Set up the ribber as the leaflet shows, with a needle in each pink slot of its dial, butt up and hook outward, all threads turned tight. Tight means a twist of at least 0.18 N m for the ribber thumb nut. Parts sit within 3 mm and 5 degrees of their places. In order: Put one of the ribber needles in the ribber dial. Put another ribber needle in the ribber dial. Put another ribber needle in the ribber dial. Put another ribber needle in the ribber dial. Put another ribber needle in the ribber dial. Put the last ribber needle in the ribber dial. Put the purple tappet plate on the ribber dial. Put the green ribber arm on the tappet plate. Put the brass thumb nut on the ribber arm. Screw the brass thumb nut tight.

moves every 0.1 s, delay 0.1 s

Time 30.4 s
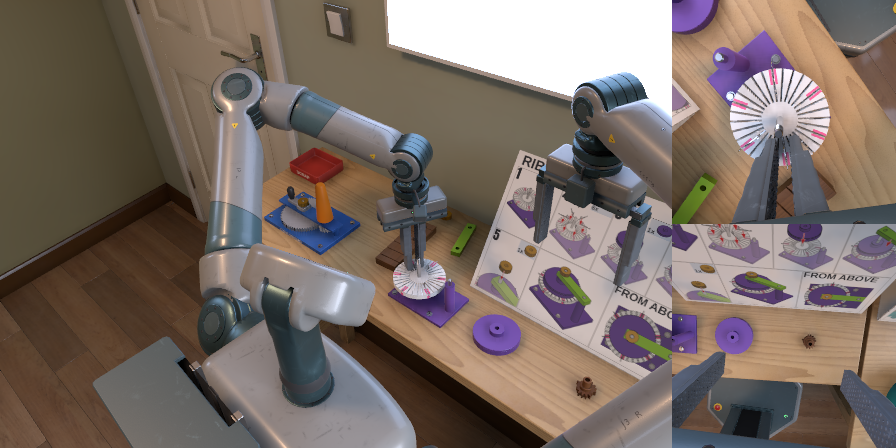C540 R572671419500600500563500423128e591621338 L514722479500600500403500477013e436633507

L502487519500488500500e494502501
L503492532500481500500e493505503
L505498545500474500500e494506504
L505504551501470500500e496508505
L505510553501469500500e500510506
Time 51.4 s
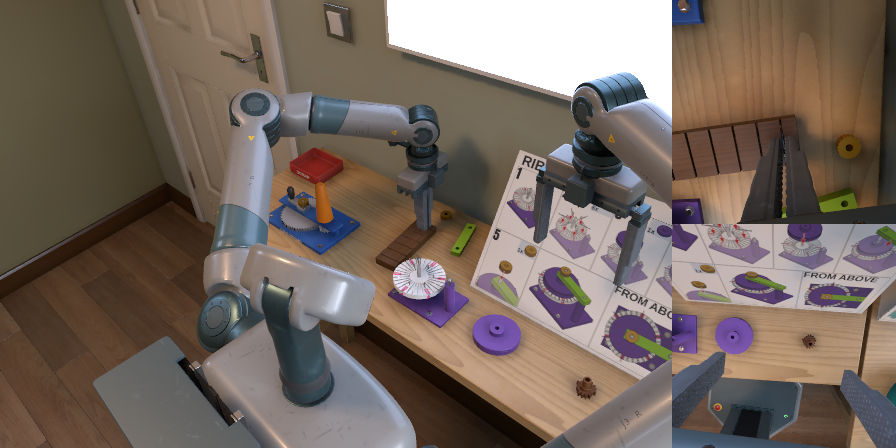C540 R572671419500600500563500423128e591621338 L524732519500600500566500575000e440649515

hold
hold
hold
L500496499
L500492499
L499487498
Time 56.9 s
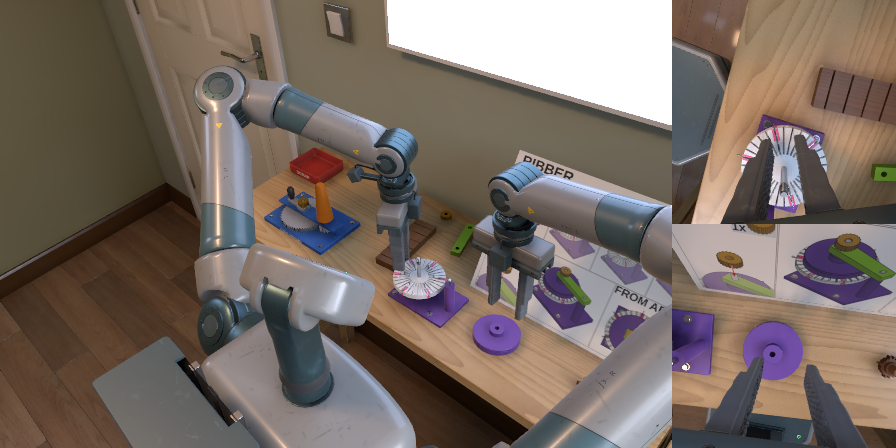C540 R550719437500600499569499427046e592636366 L507716478501600500541500591024e428632507

R496520502 L505487544500540500500e493523513
R498513500 L506490546501542500507e496522512
R500509499 L506494546501543500500e499521511
R500505499 L505496546501543500504e500519510
R500502499 L505498546501543500500e502518509
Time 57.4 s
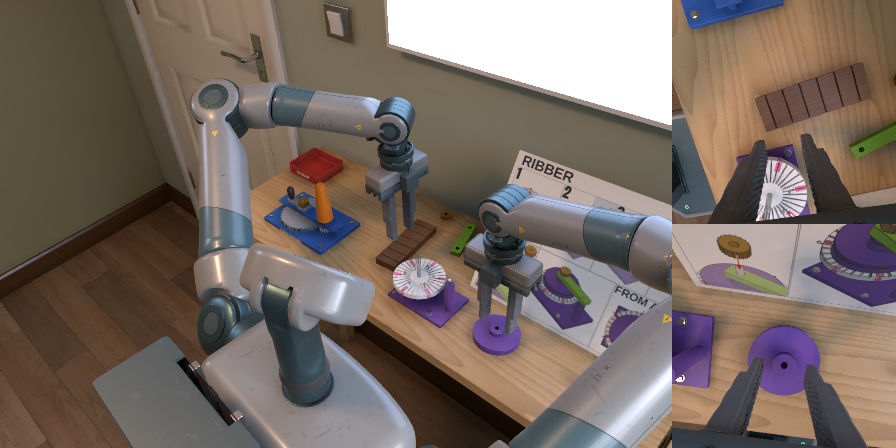C540 R548727438500600500569500427046e593639368 L509712495500600499583500556038e425640511

L505500546501543500500e503519509
L505502546501543500500e505511505
L505503546501543500500e507506503
L506506544502541500500
L505508541501538499500e509505503
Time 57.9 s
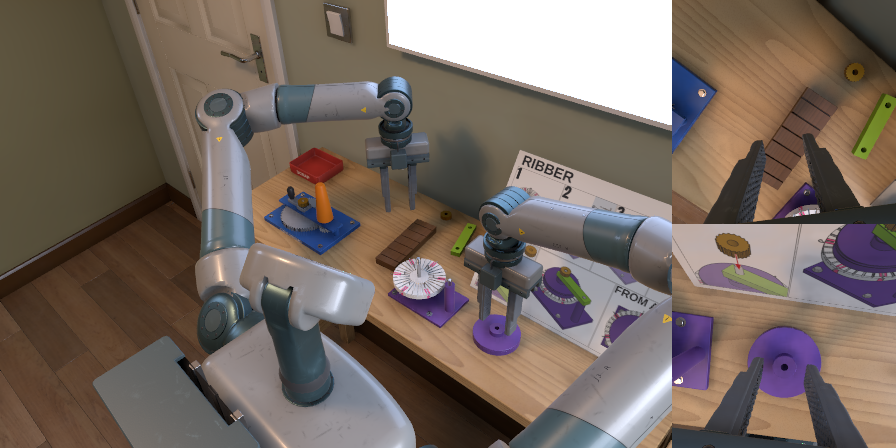C540 R548727438500600500569500427046e593639368 L511713518500600499599500488042e426647515

L504511533501531500500e509502501
L503511524501523500500e507500500
L502509514501514500500e506503501
R500499498 L501507508501508499500
L500506503501504499500
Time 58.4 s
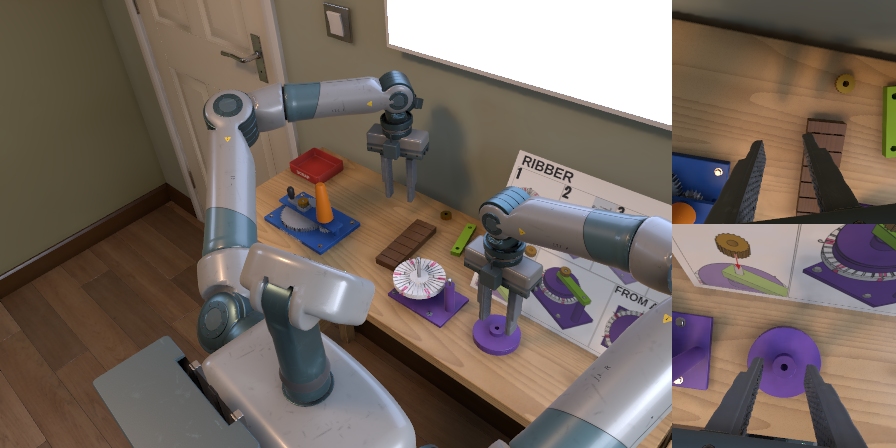C540 R548727438500600500569500427046e593639368 L512718531500600499587500451042e428648515

L500505501501502500500
hold
L500501499
hold
hold
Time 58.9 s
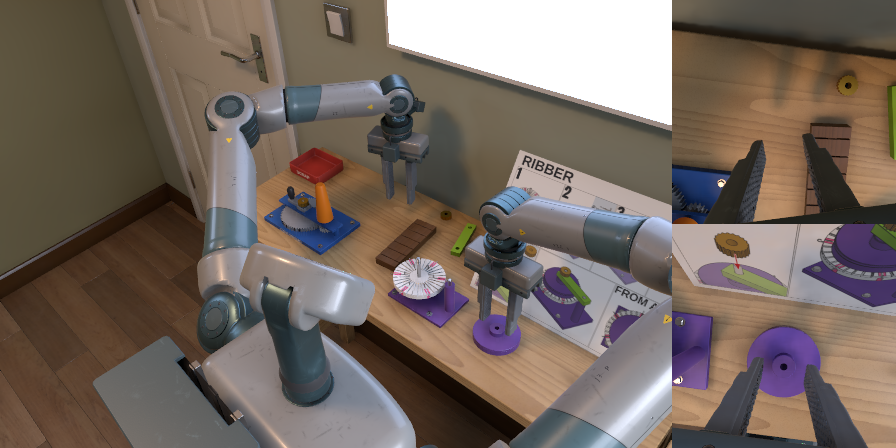C540 R548727438500600500569500427046e593639368 L512720532500600500586500449042e428649515

hold
R499503499
R499508499
R499511499
R500511499
R500508499
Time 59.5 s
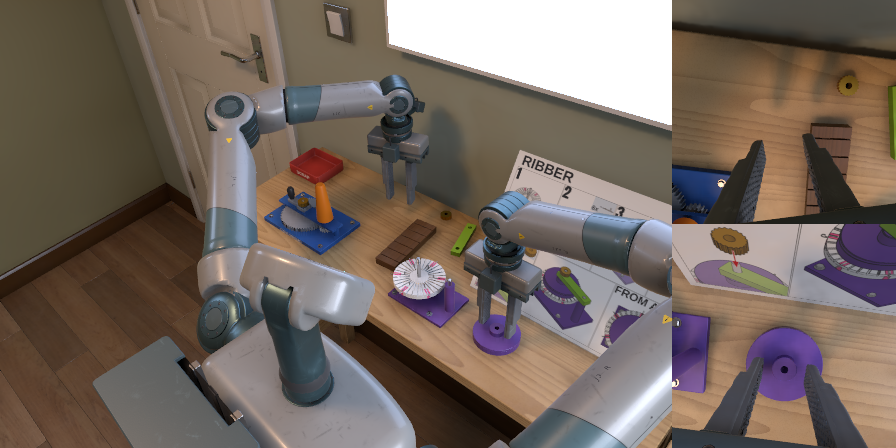C540 R548731438500600500569500427046e594641369 L512720532500600500586500449042e428649515

R500506499
hold
hold
hold
R499499498500500500460
R499499498500500500460
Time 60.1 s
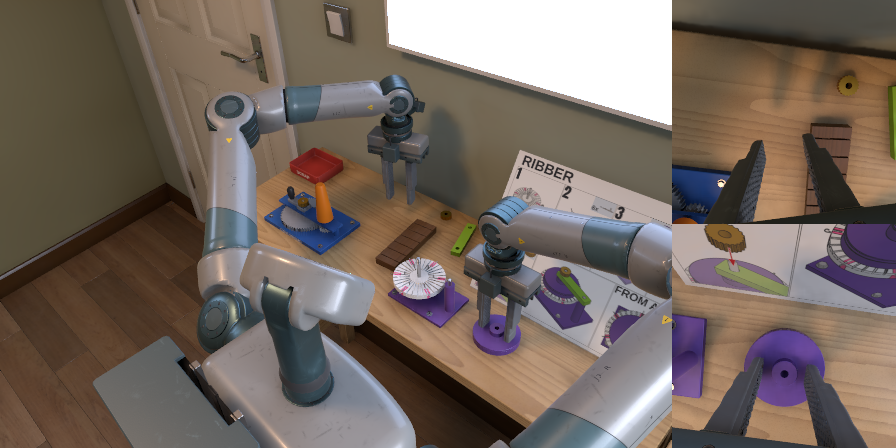C540 R548733438500600500569500427046e594642370 L512720532500600500586500449042e428649515

R500499498500500500463
R500499499
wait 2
R500496499
R500492499
R500487499
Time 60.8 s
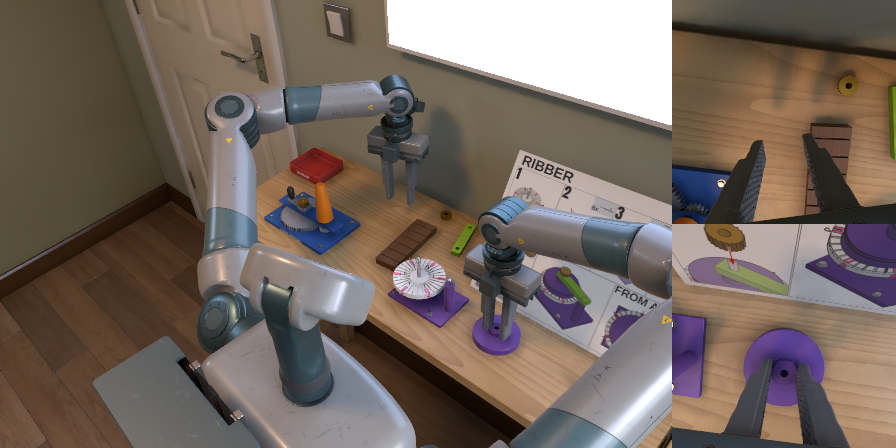C540 R548732438500600500569500427027e594642370 L512720532500600500586500449042e428649515

R499481499
R497471501e493486498
R494461505e488481500
R486450514e481476508
R477444522e474475517
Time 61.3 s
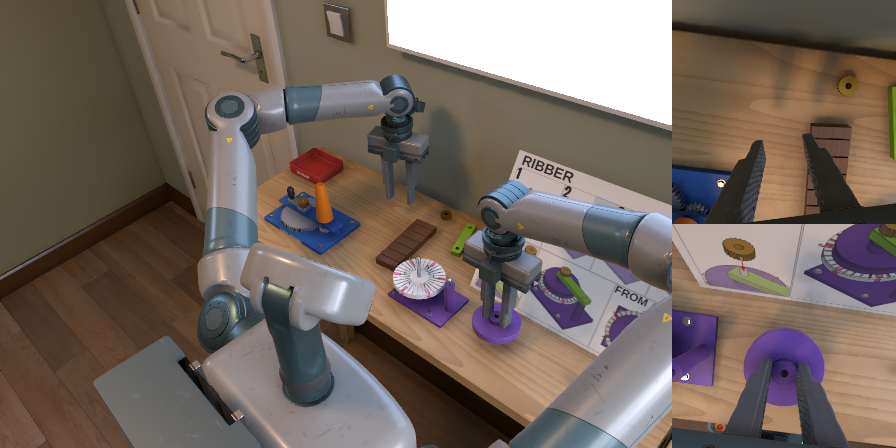C540 R547723439500600500569500427027e592637368 L512720532500600500586500449042e428649515

R467445532e466477529
R460452540e459481538
R454463547
R451474550
R452489548
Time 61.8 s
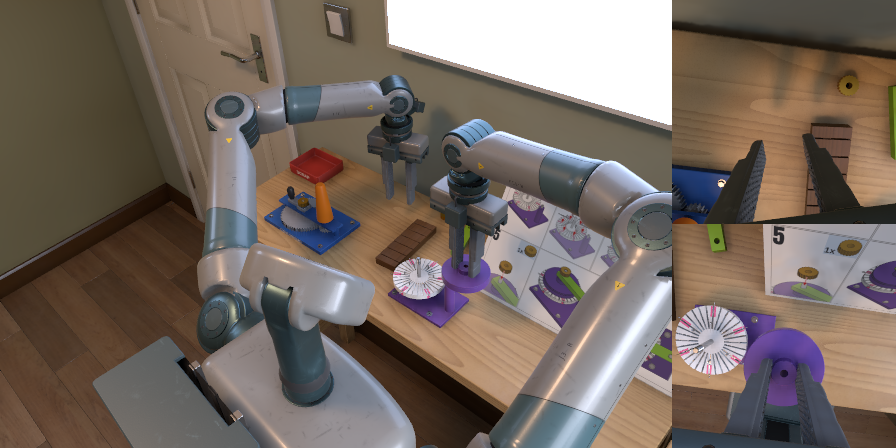C540 R531700455500600499569499427027e572627385 L512720532500600500586500449042e428649515

R458502542e459507544
R470512530
R482517518
R492516508
R497512502
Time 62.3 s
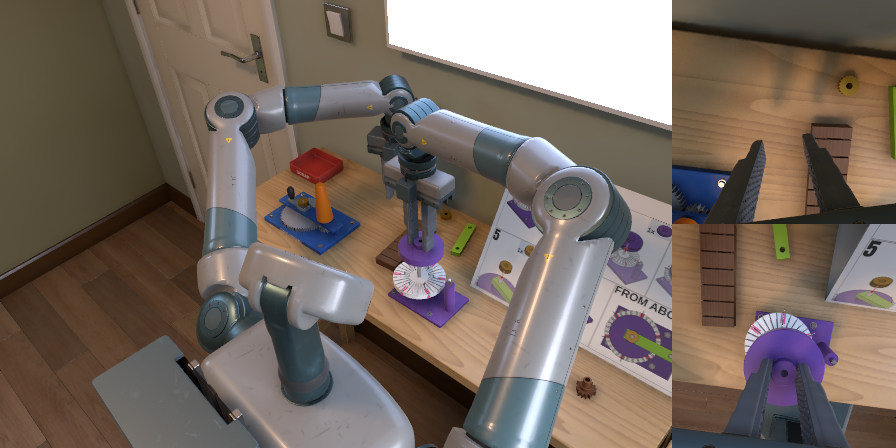C540 R516703470500600499569500427027e560630398 L512720532500600500586500449042e429649515

R499507500
R499504499
hold
R500501498
hold
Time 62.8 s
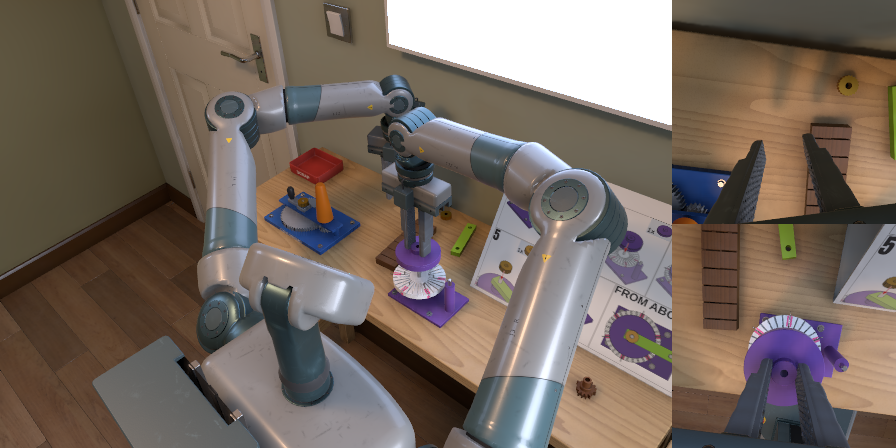C540 R515706471500600500569500427027e560631398 L512720532500600500586500449042e429649515

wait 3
R500499499
hold
R501500499
R500501499
R500502499
R500502498
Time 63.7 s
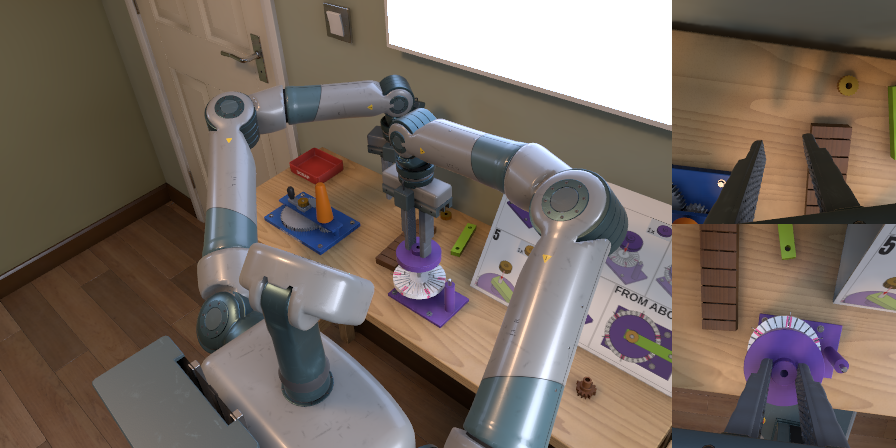C540 R515706471500600500569500427027e560632399 L512720532500600500586500449042e429649515

R500503498
R500503498500500499500
R499504499
R499504499
R499504499501500499500
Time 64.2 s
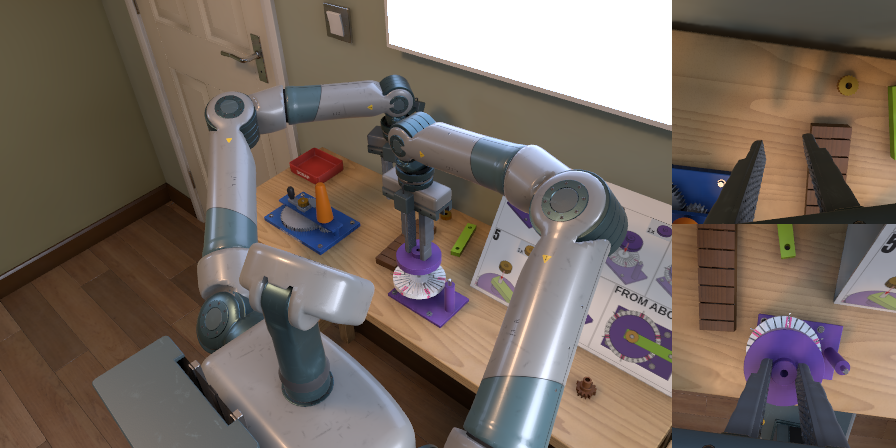C540 R515708471501600499569499427027e560633399 L512720532500600500586500449042e429649515

R499504499
R499503499
R500503499
R500504499
R500504499
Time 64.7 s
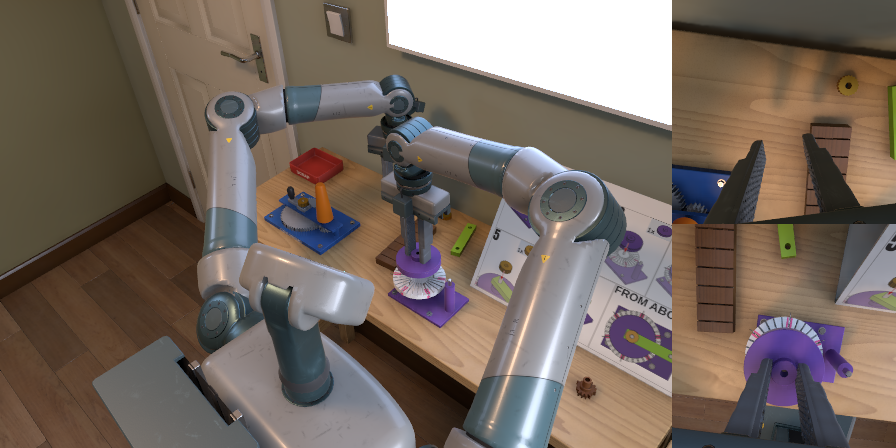C540 R515710471501600500569499427027e560633399 L512720532500600500586500449042e429649515

R500504498
R500505498500500501500
R501505498
R501506499
R501506499
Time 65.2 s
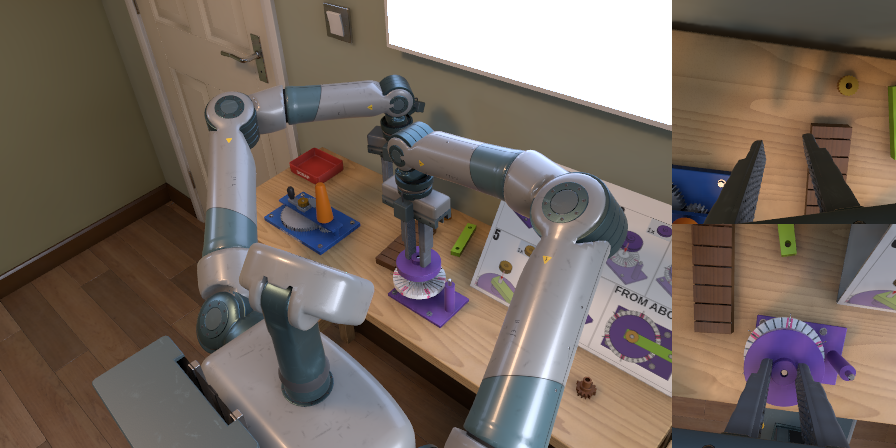C540 R515713471500600500569500427027e561635400 L512720532500600500586500449042e429649515

R500506499
R500505499
R500505499
R500505499
R500506499
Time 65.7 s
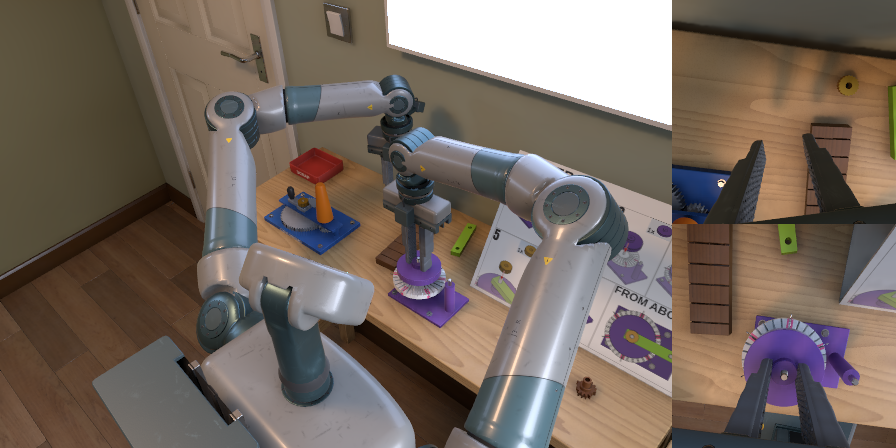C540 R515716471500600500569500427027e562636401 L512720532500600500586500449042e429649515

R500506499
R500506499
R500505499
R500505499
R500504499e500502502
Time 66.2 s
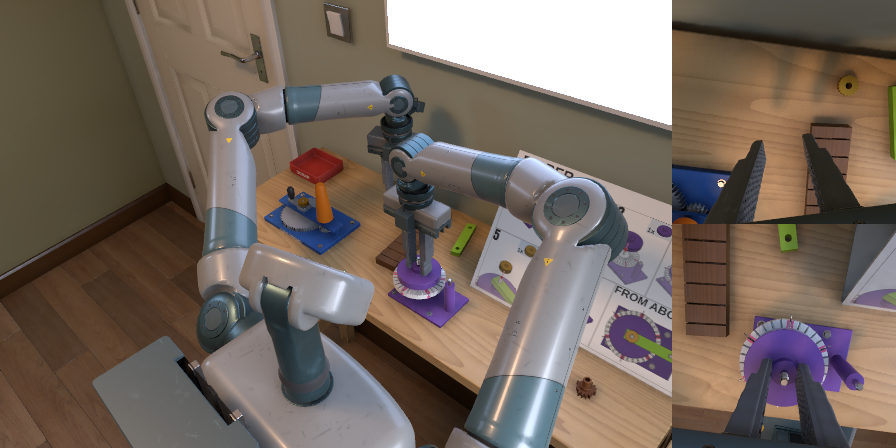C540 R515719471500600500569500427027e562637401 L512720532500600500586500449042e429649515

R500503499e500501501
Re500501501
hold
hold
R500499499
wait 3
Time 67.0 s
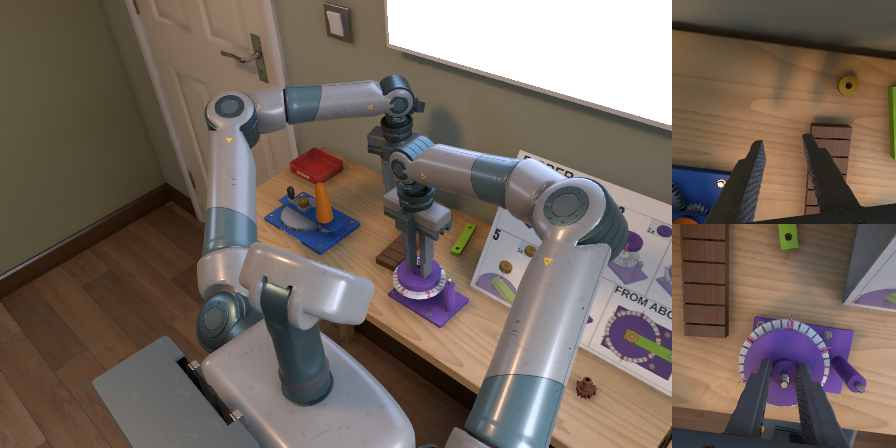C540 R515720471500600500569500427027e562637401 L512720532500600500586500449042e429649516

hold
hold
hold
hold
R500499499500500500515
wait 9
L500498498
R500497498 L500496498
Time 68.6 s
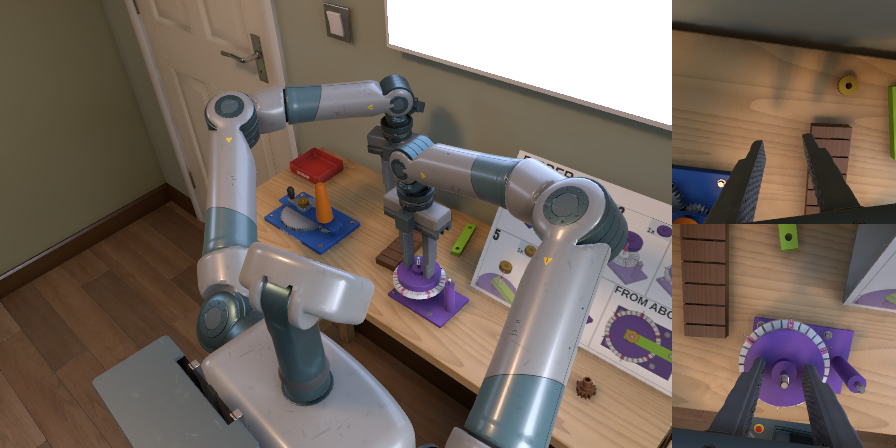C540 R515720471500600500569500427042e562637401 L512720532500600500586500449042e429649516

R500495498 L500492498
R500490498 L500488499
R501484498 L502484497
R504476494 L509482492
R509469487 L520483484
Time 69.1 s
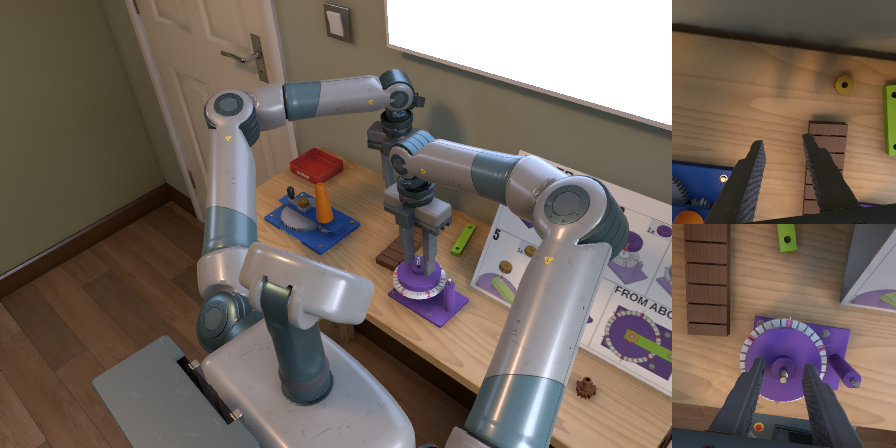C540 R516715470500600500569500427042e562635400 L513715531500600500586500449042e429646515

R519465473 L534491473
R529464461e525480461 L546501464e544493494
R537467451e533481451 L553512459e551498493
R541472446e535485446 L553520459e553502493
R542478443e537490444 L548527463
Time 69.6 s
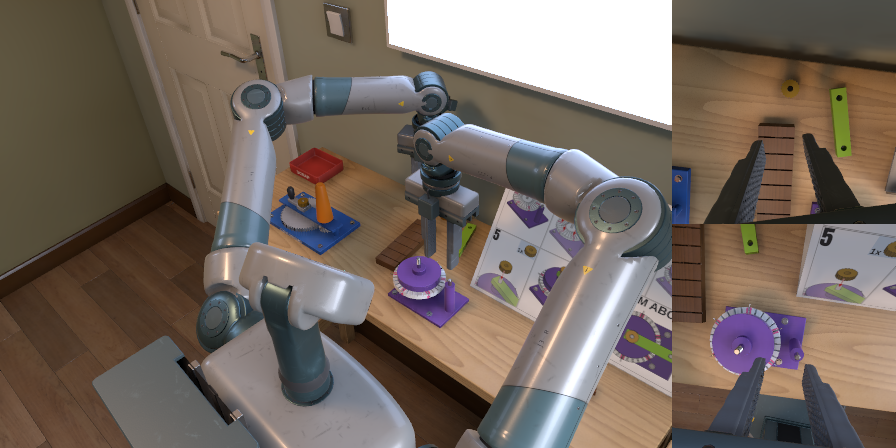C540 R529701455500600501569500427042e574627382 L532717517499600500586501449042e448643512

R543481442e536494442 L540529469
R543483441e534498440 L527527477
R543485442e531501439 L516523485
R541487444e527503441 L507517492
R537488449e523505446 L503512496
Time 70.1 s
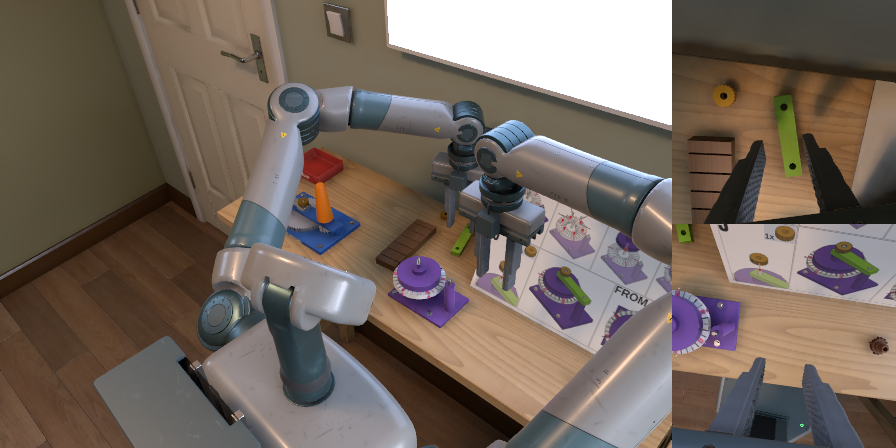C540 R549693430500600501569501427042e589625355 L545728509499600500586501449042e461646510

R530491459e517506457 L501508499
R522493470e512506469 L500505500
R514495480e507504481
R509496487e505503488
R506497491e503502493
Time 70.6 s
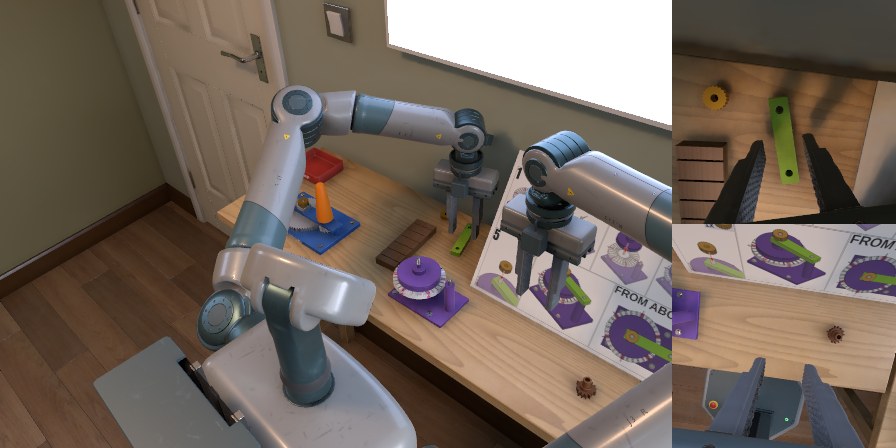C540 R559691418500600500569500427042e595626341 L545731508500600500586500449042e461647511

R504499494
R502499496
hold
hold
L500499499
L500503499
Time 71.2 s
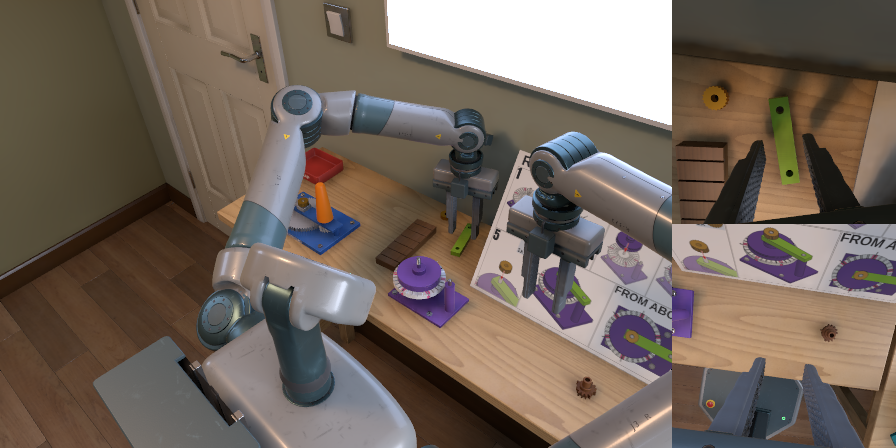C540 R560690416500600500569500427042e595626339 L545731509500600500586500449042e461647511

L500508498
L500512499500501500500
L500512499
L500510499
L499506499
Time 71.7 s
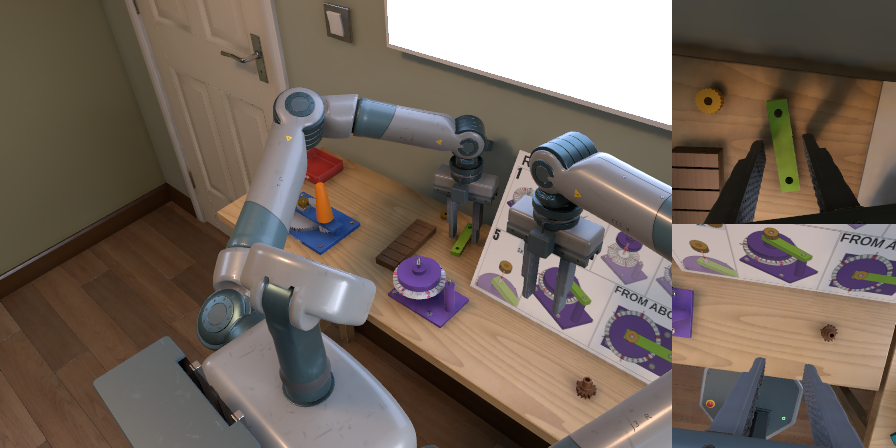C540 R560690416500600500569500427042e595626339 L545735508500600500585500448042e462649511

L499503499
hold
hold
L500499499500500500460
L500499499500500500460
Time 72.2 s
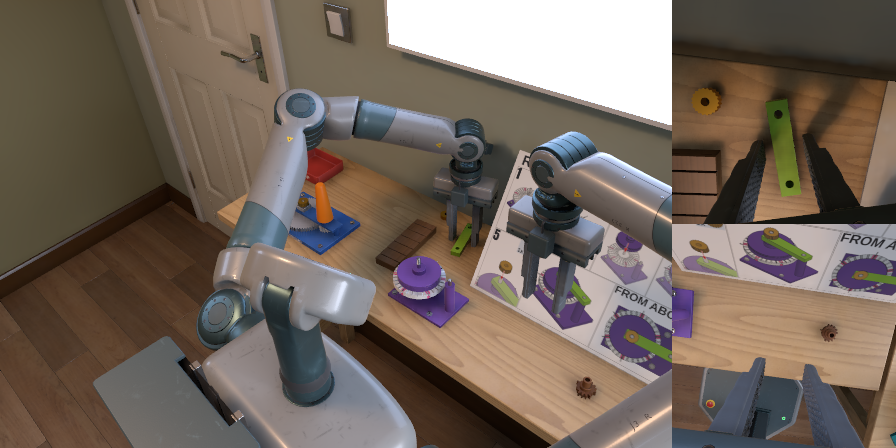C540 R560690416500600500569500427042e595626339 L545736508500600500586500448034e462649512

L500499499500500500466
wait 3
L499496499
L499492499
L499487498500499500500
L498483495500497500500
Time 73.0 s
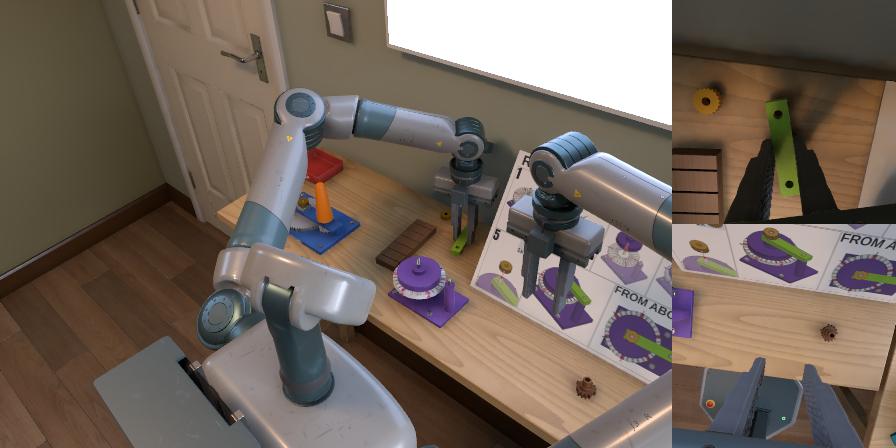C540 R560690416500600500569500427042e595626339 L545734508500600500586500448021e462648511

L494478490500492500500
L490473483501486500500
L485467473500478500500e488478493
L481464464500471500500e486474490
L478465459500467500500
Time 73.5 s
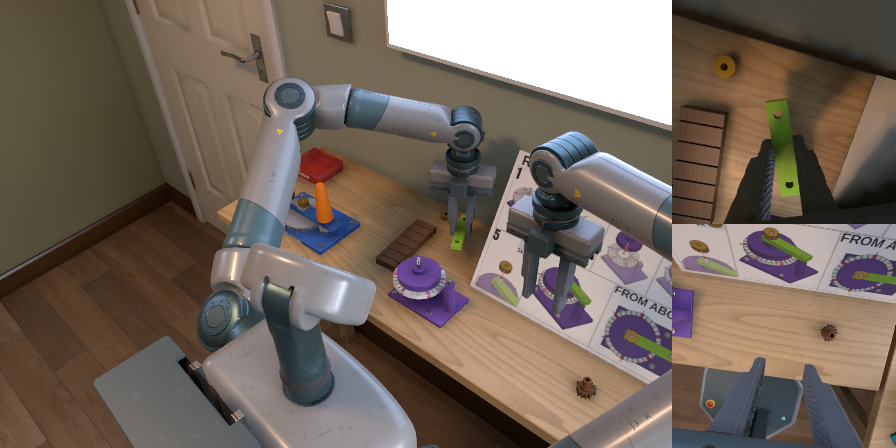C540 R560690416500600500569500427042e595626339 L541723500500600500596500471021e457639508

L476467457500465500500
L475470456499464500500
L475472455499463501500e486475487
L474475454499462501500e488483492
L474478454499462501500e490491496
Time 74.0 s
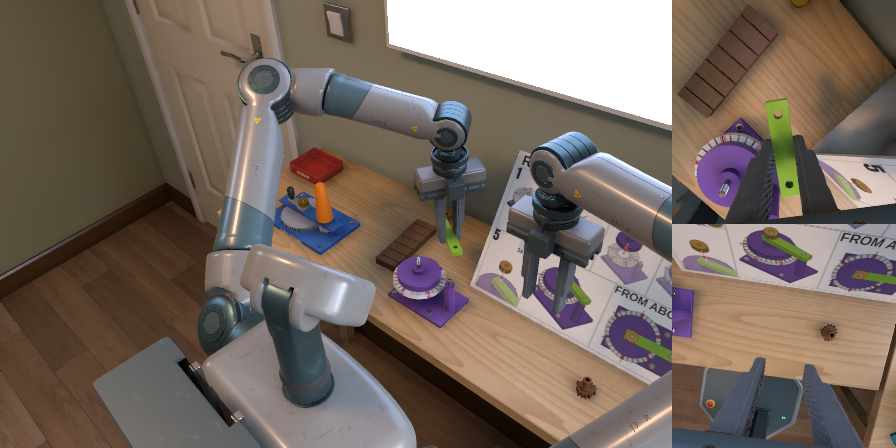C540 R560690416500600500569500427042e595627339 L531710480500600501597500526021e450626502

L476484457499464500500e491490495
L478489461499467500500e494493495
L483497469499475500500e499499499
L488502478499482500500e502503502
L493507488
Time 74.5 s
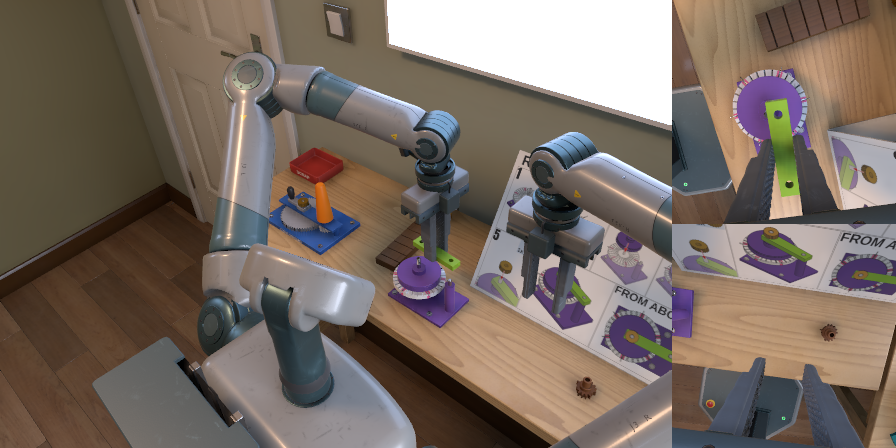C540 R560690416500600500569500427042e595627339 L523706465500600500576500565021e447624500

L497508494500495500500
L498507497500498500500
L499504499
hold
hold
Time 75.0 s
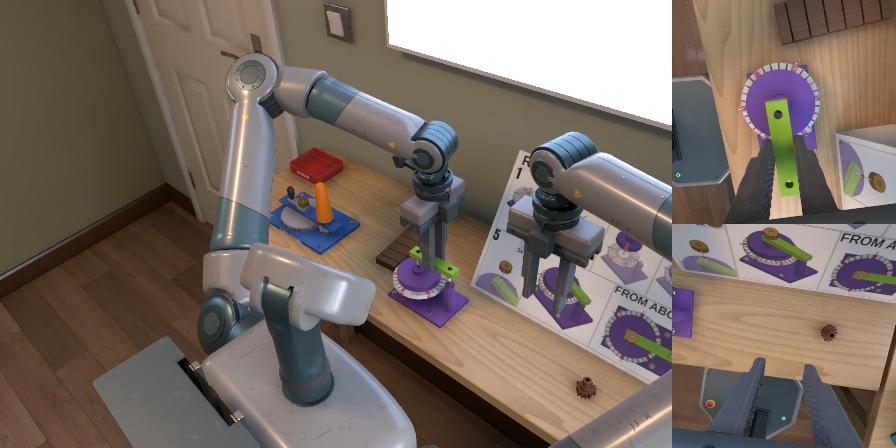C540 R560690416500600500569500427042e595626340 L522709463500600500573500569021e448624501

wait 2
L500500499
L500500499500501500500
L500501499
L500502499
L499502499
L499503499
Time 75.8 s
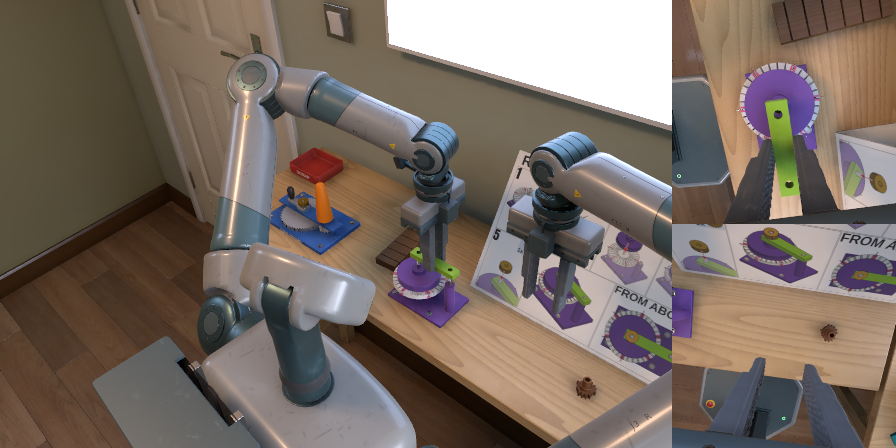C540 R560690416500600500569500427042e595626339 L522710463500600500573500568021e448624501

L499503499
L499504500500500499500
L499504500500500498500
L499504500
L499503499500500497500
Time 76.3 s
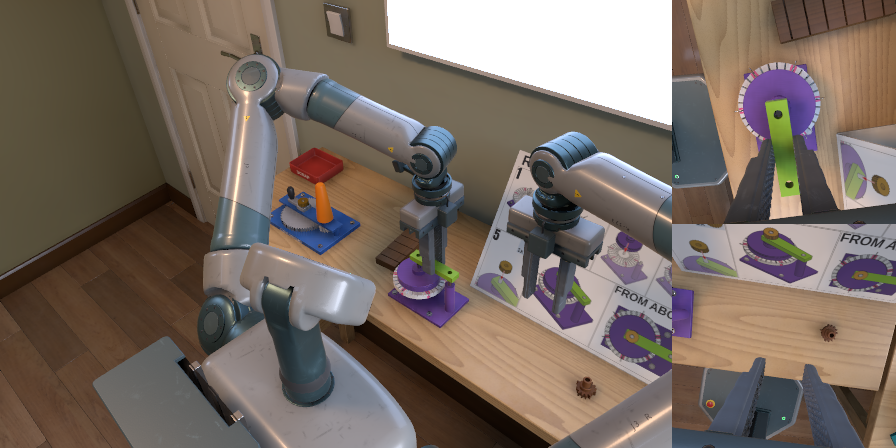C540 R560690416500600500569500427042e595626340 L522712464502600500573499568021e447625502

L499503499
L499504499500500498500
L499504499
L499504499
L499504499
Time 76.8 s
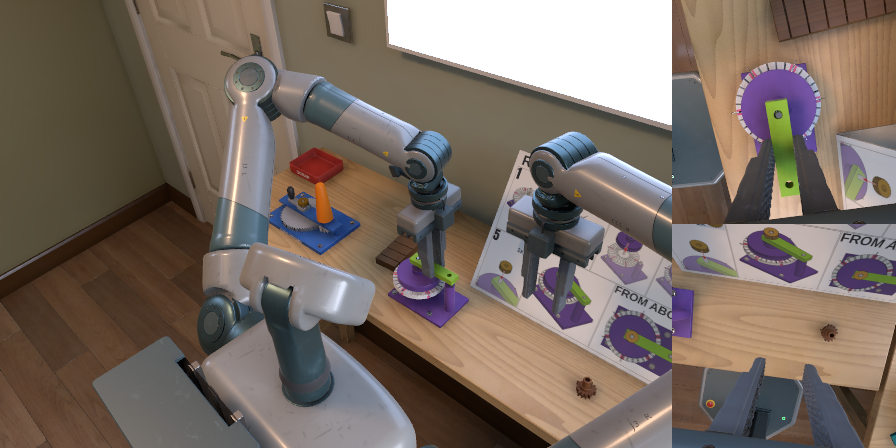C540 R560690416500600500569500427042e595626339 L522714464504600500573497568021e446626502

L499504499500500501500
L500505499500500502500
L500505499500500503500
L500504499500500503500
L500503499
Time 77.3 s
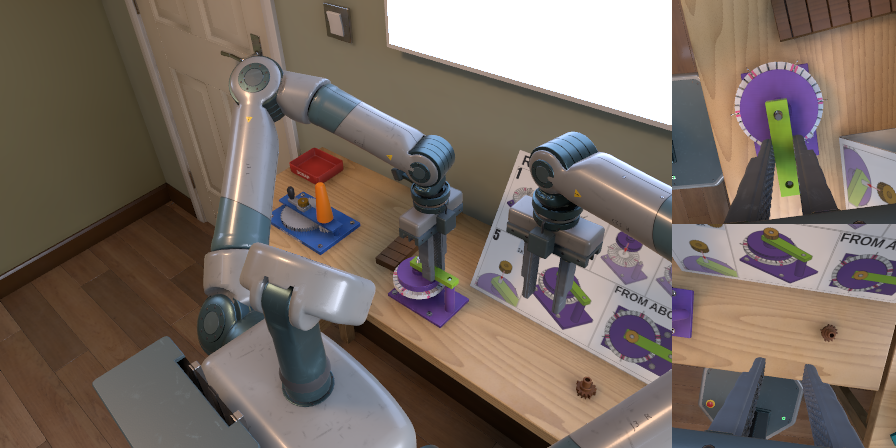C540 R560690416500600500569500427042e595626340 L522716464501600500573499568021e449626502

L500502499
hold
hold
L499500499
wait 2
L499500499501500501517
hold
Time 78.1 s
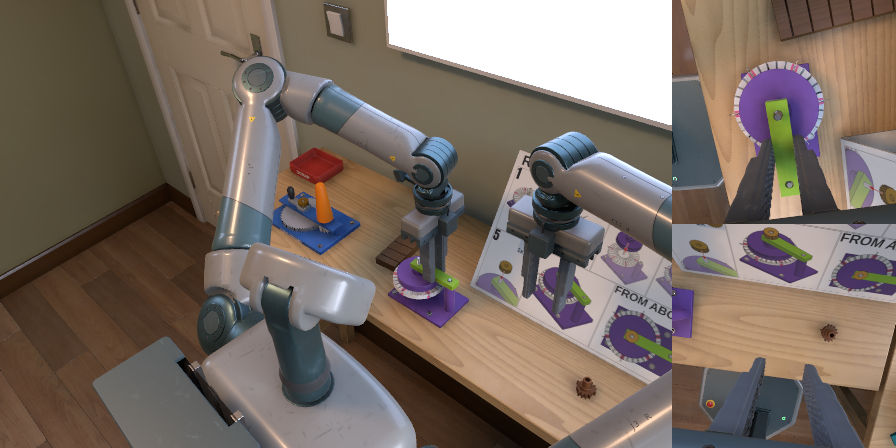C540 R560690416500600500569500427042e595626340 L522717464501600500573500568021e450627502

L500500499500500500500
hold
hold
hold
hold
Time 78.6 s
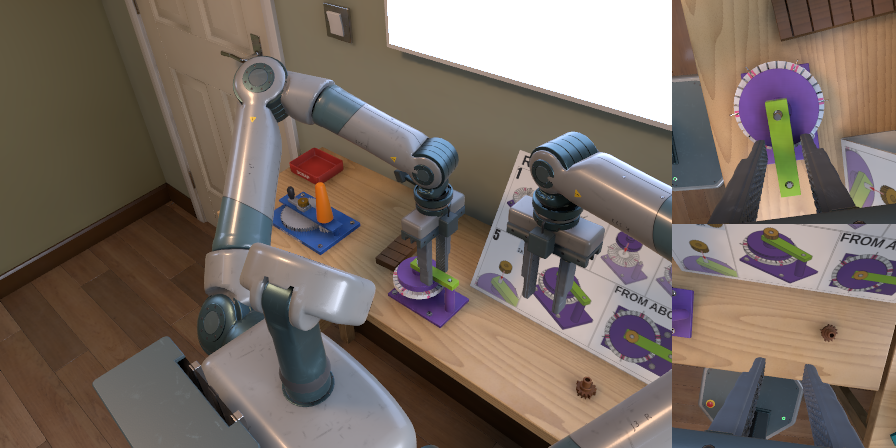C540 R560690416500600500569500427042e595626340 L522717464500600500573500568038e450627502

hold
L499497499
L499494499
L499489500
L500484500e498499499
L501480506501504501500e497500500
L504476515502511501500
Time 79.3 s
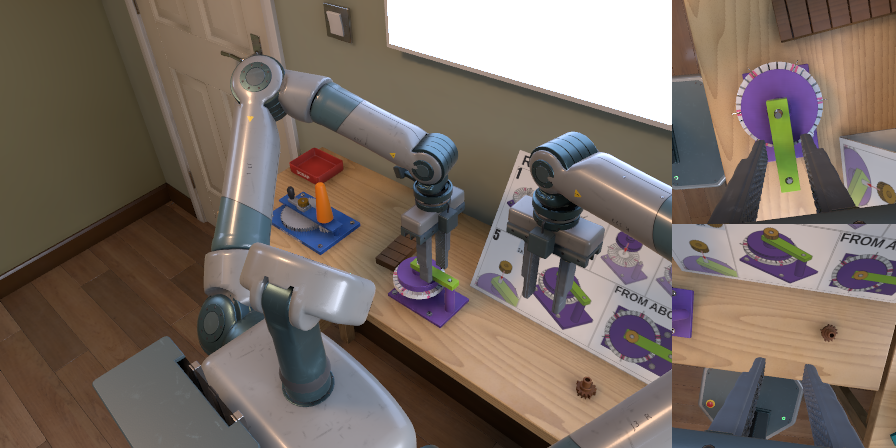C540 R560690416500600500569500427042e595627339 L522713464500600500573500568038e448626502

L507478528502519502503
L511484541503528502500
L513493550504534502500
L514501555505537502500e503523515
L514507556506538501500e503526516
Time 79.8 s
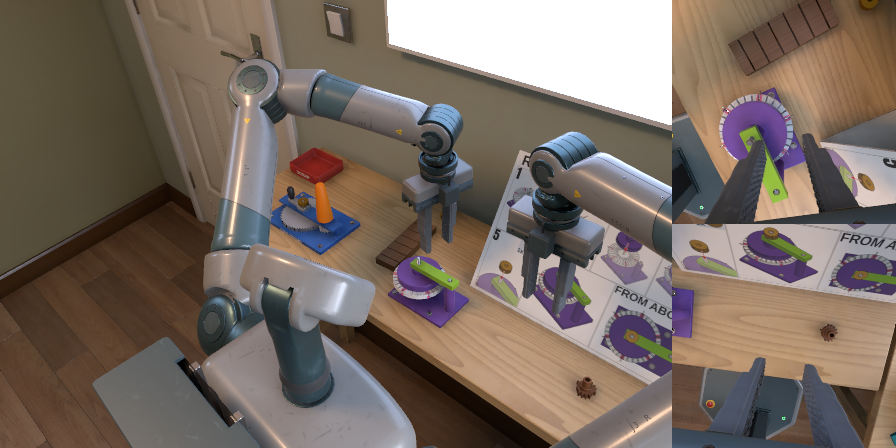C540 R560690416500600500569500427042e595627339 L526707479498600504593500537041e447631505

L514511556506538500500e502526516
L515514555506538500503e500526515
L515516555506537499500
L515519555506537498500
L515521555506537498500e495521511
